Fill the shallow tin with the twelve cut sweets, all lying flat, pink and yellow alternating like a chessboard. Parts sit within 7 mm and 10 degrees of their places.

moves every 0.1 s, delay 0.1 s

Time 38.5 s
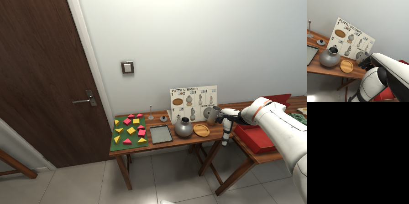C536 R596627349500600500526500596136t521485675i530648677m506649678r482650673l460647646e538538231

hold
Ri499500500m500497500
Ri497500500m500473498r500485502l500497502
Ri494500500m501438479r501441491l502469509
Ri493500499m502425446r502417458l509424494
Rm503448440r503433425l510416454
Rm502480460r502472437l506449436
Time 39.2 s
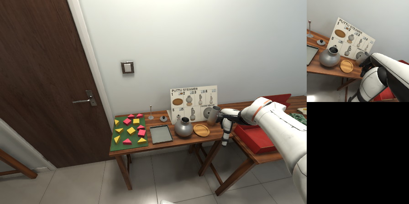C536 R596627349500600500526500596109t521484675i524647677m507582652r483585659l464605654e538538231

R500500500r501496469l501488453
Rm500499491r501500493l500501483
Ri500501500r501500497l501501493
R494500502500499500500t500506501i500496500r500500498l501501495
R485502506500496500500t500511501i500490500
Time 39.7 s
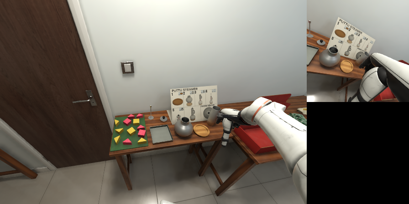C536 R596627349500600500526500596097t521484675i522643678m509562607r486557595l469554588e538538231

R474505511500494500500t500514501i500488500
R465507515500492500500t500513500i500489500
R458508518500490500500t500512500i500488500
R455508519501489501500t500512500i500489500
R452509520501489501500t500512500i500489500
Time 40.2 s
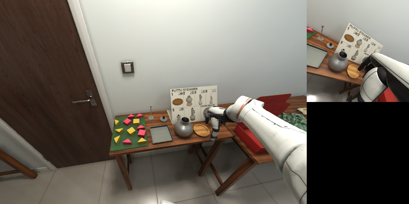C536 R581630356501600500514500599068t522504677i522625678m509562606r486557594l470555585e541538231

R453509519501489501500t500511500i500488500
R452509520501489502500t500510500i500495500
R453509520501489502500t500508500i500495500
R453509520501489501500t500503500i500495500m500500499r500500499
R452509520501489501500t501512499i501483498m500500496r500501496l500501497
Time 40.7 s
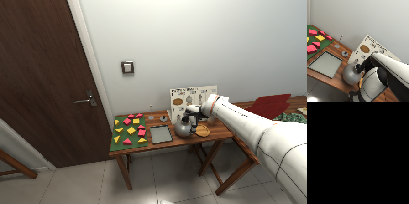C536 R555635367501600500493500600044t522521677i522612678m509562606r486557594l470555585e546537238

R452509520501489502500t500502500i499500500m501500500r500501500l501500500
R453510520501489502500i499505500m500500501r500500502
R453509520502489502500
R453509520502489502500
R453510520501489502500
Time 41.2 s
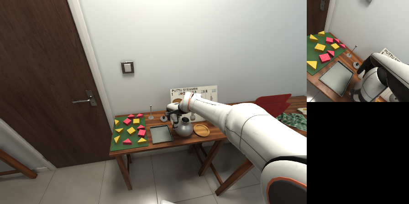C536 R529640378501600500473500596039t522525677i521609678m509562605r486557594l470555585e546537252

R454510520501490502500
R454510519501490502500
R454510519501489502500
R453510520502489502500
R454510520502489502500
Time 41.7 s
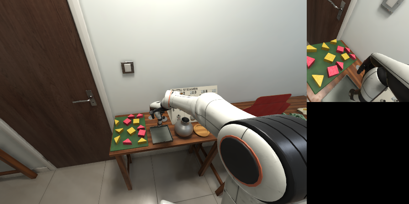C536 R504647389501600500454501589040t522524677i521609678m509562605r486557594l470555585e542541270

R453511520501489502500
R454511520501489501500
R454511520501489502500
R454511520501489502500
R455513520502490502500
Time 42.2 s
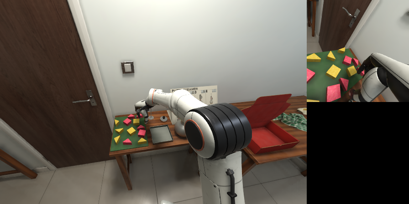C536 R478653401501600500436501577040t522524677i521609678m509562605r486557594l470555585e533550287

R455514519502490502500
R458513518501490502500
R461512517501491502500
R469511514501493502500
R478509509501494502500
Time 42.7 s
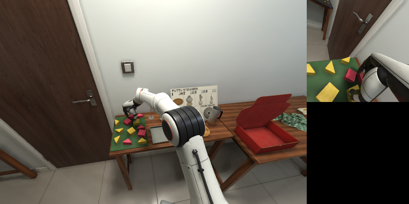C536 R454661411500600500422500563040t522524677i521609678m509562605r486557594l470555585e522565303

R488504506
hold
hold
R501499499501500501500
hold
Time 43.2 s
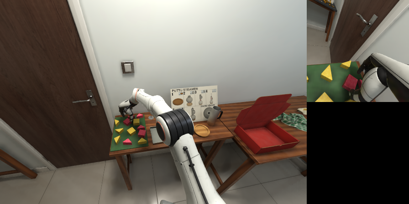C536 R448664414499600500419499559040t522524677i521609678m509562605r486557594l470555585e519571307

R501501499t500504500i500497500
R501508498t500506500i500495500
R501515497t500506500
R500516497t500505500i500495500
R500511498t500504500i500495500
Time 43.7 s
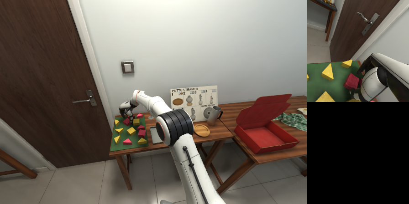C536 R448668414499600501419499558033t522529677i521605678m509562605r486557594l470555585e519572308

R501505499t500499500
Ri500495500
hold
Ri500495500
Ri500499500
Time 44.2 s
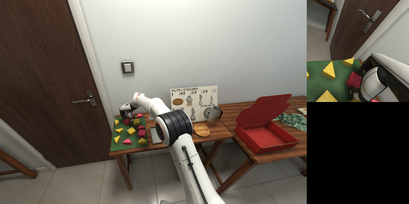C536 R448671413499600501419498559029t522530677i522599678m509562605r486557594l470555585e518573309

Rt500504499i500497499r500500499l500500499
Rt500509499i500494499m500500496r500500496l500501497
R500497499t501511498i501491498l501500496
R500492499i501491498m500500495r500500496l501501496
R501485498i501490498m500500495r500500496l501501496
R505477497r500500496
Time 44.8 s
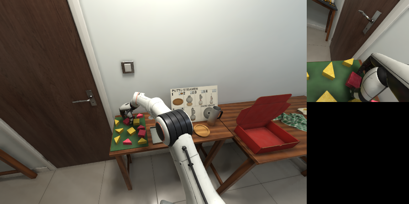C536 R447669413499600501419498559026t522532676i522598678m509562600r486557589l470556580e518573308

R512474494t500510499m500500496r500501496l500501497
R525480486m500500496r500501496l500501497
R538487479500499500500
R545492475i501490498m500500496r500501496l500501497
R546494475
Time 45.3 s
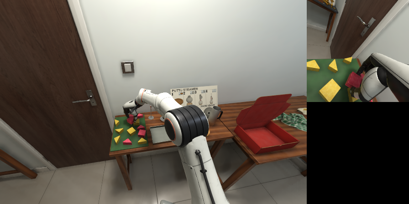C536 R460660407498600502419497558026t521532677i522598678m509562593r486558583l470558575e525562301

R546496475m500501497r499501497l500501498
R546497474
R546499474m500502498r499502499l500501499
R546500475498499499500
R546500475
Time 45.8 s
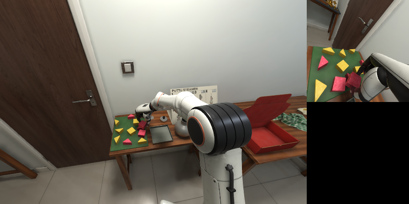C536 R485659394498600503419497558027t521532677i522598678m509564589r486560580l469560573e536550288

R547501474
R546503474
R544504476
R539505479
R533505482
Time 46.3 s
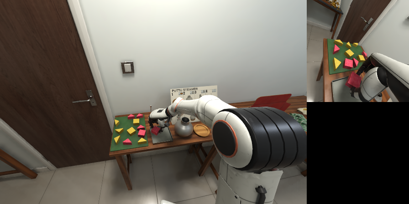C536 R509660381498600502418497558028t521532677i522598678m509564589r485560580l469560572e544544277

R524505486
R517504490
R509502495499499499500
hold
hold
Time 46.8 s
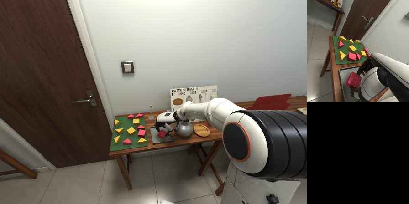C536 R518662376498600501418498557028t521532677i522598678m509564589r485560580l469560572e548542274

hold
hold
hold
R501499498
R501498498
hold
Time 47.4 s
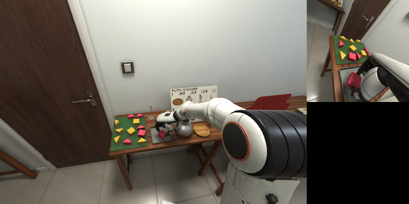C536 R518663375499600501418499557028t521532677i522598678m509564589r485560580l469560572e548542274

hold
hold
R500501501499501501500
R500504503498501501500
R501507502
R501510500
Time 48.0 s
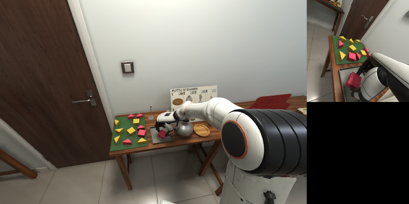C536 R518663376498600499418499558028t521532677i522598678m509564589r485560580l469560572e548543276

R501513498
R500515498
R500514498
R500511498
R501505498
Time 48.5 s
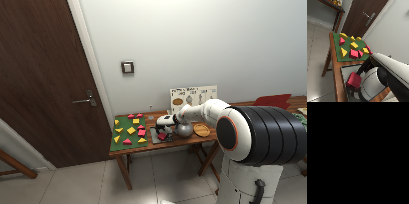C536 R518671376498600499418499558028t521532677i522598678m509564589r485560580l469560572e548545280

hold
hold
hold
R501500499t501507499i501493499
Rt500502500i500497500
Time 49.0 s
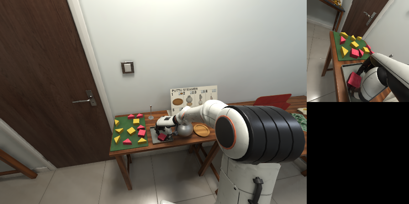C536 R518673376498600499418499558027t521532677i522598678m509564589r485560580l469560572e548545280

Rt500499500i500501500
R500498499t500499500i500501500
R500493499t500498500i500502500
R498486499t500498500i500502500
R485483497500496500500t500495500i500505500m500499503r500499502l500499502
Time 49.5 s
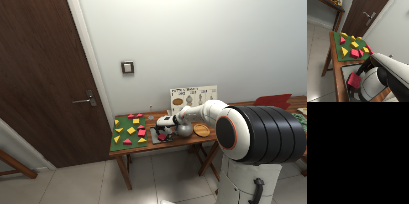C536 R518671376498600499418499558031t521529677i521600678m509564589r485560580l469560572e548545280

R470484495500491500500t500497500i500505500m500499508r501496504l500500504
R457489494500487499500t500499500m500499508r500498508l501498505
R450491494500486500500m500500509r500499506l502497508
R446493493500485500500m500499508r500500504l501497505
R445494492501485500500m500499507r500500503l501498504
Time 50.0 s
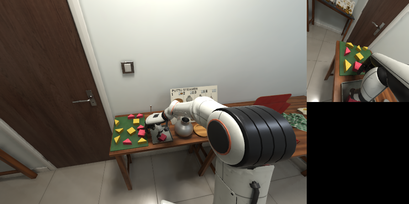C536 R497665374499600499408500540036t521527677i521605678m509563600r486557588l470557580e543544279

R446496492500485501500m500500503r500500503l500500503
R446497492500485502500m500500502r500500503
R446498493500485502500r500500503l500500502
R446499493500485501500
R447500493501485501500r500500502
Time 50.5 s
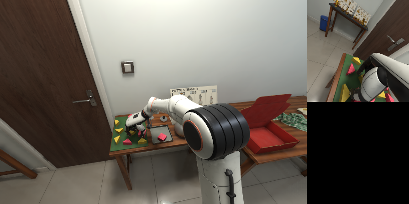C536 R467663370501600499401501512035t521527677i521606678m509562605r486557593l469556585e533549286

R447501493501485502500
R450501493500486502500
R455502494500488501500
R467502495501491501500
R478502496501494502500
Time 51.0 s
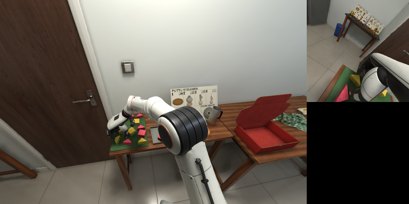C536 R441665367501600500401501486035t521527677i521606678m509562605r486557594l469556585e520558294

R489501498500497502500
hold
hold
hold
hold
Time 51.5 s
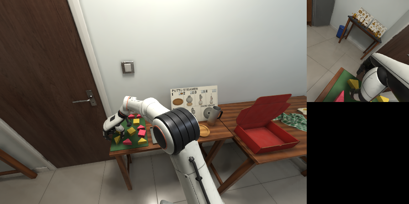C536 R436665366500600500402500482035t521527677i521606678m509562605r486557594l469556585e516561296

R500500500t500504500i500496500
R500501500t500506500i500494500
R501501500500499500500t500506500i500494500
R501501499t500505500i500494500
R500501499t500505500i500494500
R500501499t500505500i499494500
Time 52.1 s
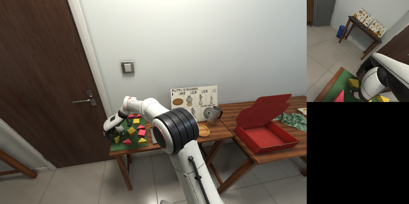C536 R436666367500600500402500481026t521533677i522599678m509562605r486557594l469556585e516561296

R501501499t500505500i500494500
R501502499t500505500i500493500
R501507499t500505500i500493500
R501511499t500505500i500493500
R501508499t500505500i501493500
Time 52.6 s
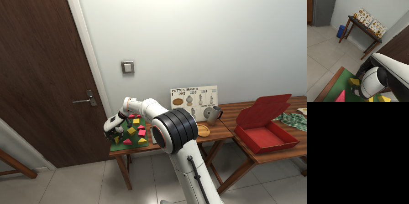C536 R436668367500600500402500481013t521541677i522589679m509562605r486557594l469556585e516562297

Rt500501500
Rt500504498i501495498m500500499r500500499l501500499
Rt500506498i500494498m500500495r500500496l501500496
Rt500507498
Rt501508498i501494498m500500495r500500496l501501496
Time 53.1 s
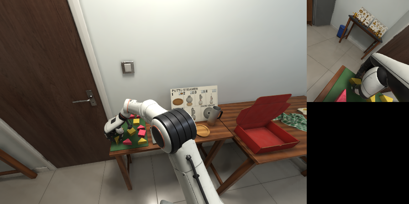C536 R436671366500600500402500481008t521543677i522584678m509562604r486557592l470556583e515563297

Ri501493498m500500496r500500496l501501496
Rt501508498m500500496r500500496
Rm500500496r500501496l500501497
R500497499m500500496r500501496l500501497
R500492499t501508499i501492498m500500496l500501497
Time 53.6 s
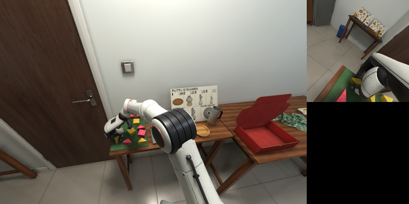C536 R436671366500600500402500481007t521544676i522584678m509562597r486557586l470557577e515563297

R501485499m500500496r499501497l500501497
R505478499500502500500t501509498m500501496r499502498
R511475500500505500500r499502498l500501498
R523480500500511500500t501510497i501491497m500501498r500502498
R533488499500516500500i501490497r500502498
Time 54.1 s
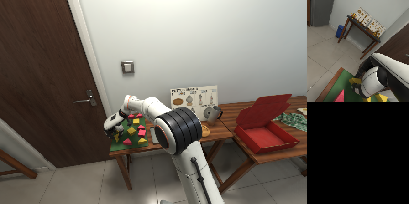C536 R438663367500600500401500484007t522545677i522584679m509564591r486559581l469559573e518559294

R539493499500518500500t501511497i502489496
R539494499500518500500
R540496499500518499500
R540497499500518499500m500500499
R540497499500518499500
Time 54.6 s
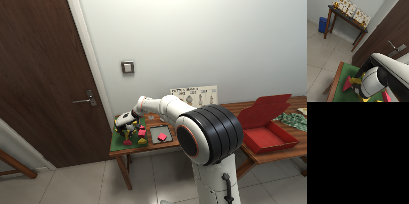C536 R458659367499600500402499518007t522545676i523583678m509564590r486561580l469559572e530548282

R540498499500518499500
R539499499501518499500
R539500499501518499500
R540500500500518498500
R540501500500518498500
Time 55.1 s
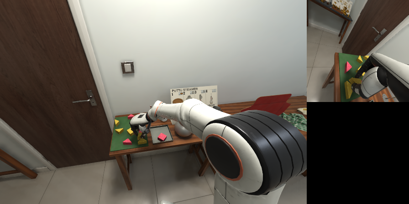C536 R479658367498600500414498551007t522545676i523583678m510564589r486561580l469559572e538541270

R540503499500518499500
R539504499500518499500
R535504500500517498500
R530504500500514498500
R522505500500510499500
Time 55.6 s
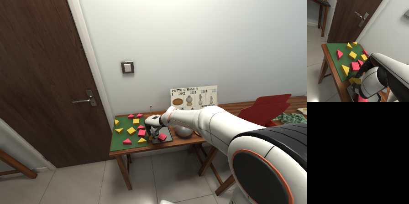C536 R500660367499600500436499577007t521545676i523583678m510564589r486561580l469559572e543539261

R515504500500507499500
R508503499t502511497i501490497
hold
R501499500501500499500
R500499500
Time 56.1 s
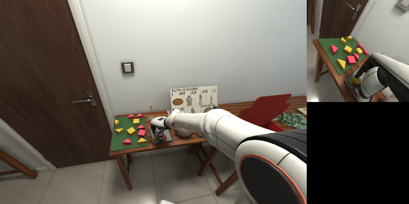C536 R507662367499600500445500584007t522545676i522584678m510564589r486561580l469559572e544538259

hold
hold
R499500499500500499500
R497500499
R497501499500500499500
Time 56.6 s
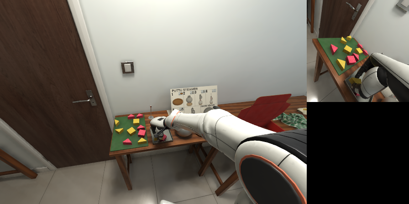C536 R507662367500600500446500584007t522545676i522584678m510564589r486561580l469559572e544538259

R498502500
R500505500
R501509499
R501513498
R501515499
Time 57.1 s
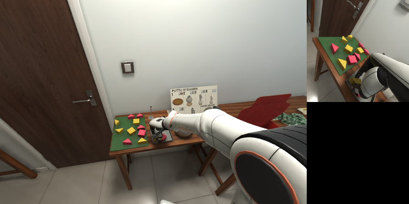C536 R506665367501600500446501584007t522545676i522584678m510564589r486561580l469559572e543539261

R501514499
R502510498
R502504498
R501501499
hold
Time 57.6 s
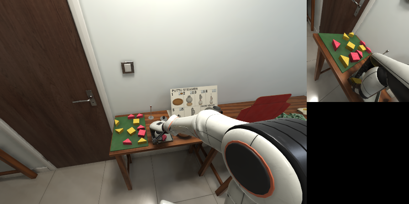C536 R506672367501600500446501584007t522545676i522584678m510564589r486561580l469559572e543540265

hold
R500500499t501508498i501492498
Rt500503499i500497499
Rt500499500i500501500
R501499499t500499500i500501500
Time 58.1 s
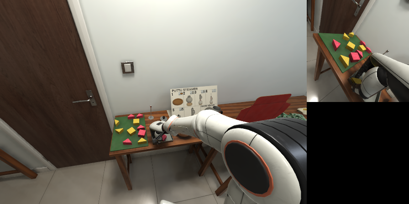C536 R506672367501600500446501584008t522544676i522584678m510564589r486561580l469559572e543540265

R501494499t500498500i500502500
R499487501500499500500t500498500i500502500
R487484506501495499500t500495500i499507500m500499502r500499502l500499502
R474486512502491497500t500492500i499511500m500500503r500496504
R463489517503487497500t499494500m499498510r500498508l501497507
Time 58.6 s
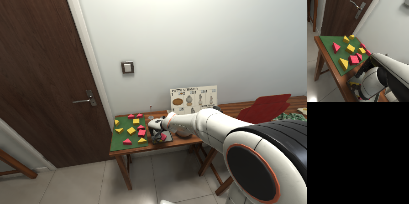C536 R502667369503600501442501581016t522540676i522590678m510563590r486560581l469559573e542539264

R456491521504484497500t500498500m499499506r500499506l501499504
R453493522505483497500m500499509r500500504l501497505
R452494522505484498500m500500508r500500503l501498504
R452495522505484498500r500500503l501498504
R453496522506483499500r500500503
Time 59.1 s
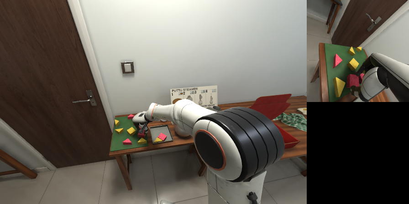C536 R478664381509599510421501561022t522536676i521598679m509561603r486557589l470555581e535544275

R452497521506483500500r500500503l500501502
R452498521506484500500m500500501r500500503
R453499522506484500500l500501502
R453499522507483501500
R453500522507483501500
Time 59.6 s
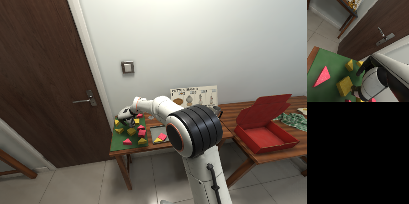C536 R453663394508597522406500533022t522536676i521598679m509561605r486557594l470555585e524553289

R454500522506484502500
R457502520506485502500
R463502518506487502500
R472502513504490502500
R480501509503492502500
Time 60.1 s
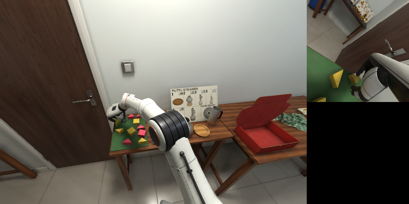C536 R429664405501595532400499506022t522536676i521598679m509561605r486557594l470555585e513568302

R490500505
hold
R501498499501500502500
hold
hold
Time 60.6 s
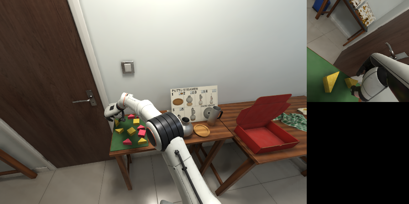C536 R425665407498594534400497500022t522536676i521598679m509561605r486557594l470555585e511573305

R501505500t500502500i500495499
R501511500t500504500i500493499
R501513499t500504500i500494500
R501510499t500504500i500496500
R501505499t499504500i500496500
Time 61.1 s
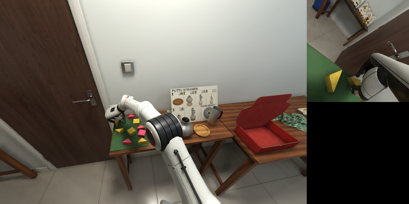C536 R425670408497594534400497501015t522540676i522592678m509561605r486557594l470555585e510575306

Rt499504500i500495500
Rt499504500i500495500
Rt500504500i500498500
Rt501503499i501497499r500500499l500500499
Rt501505498i501495498m500500496r500500496l501500496
Ri501494498
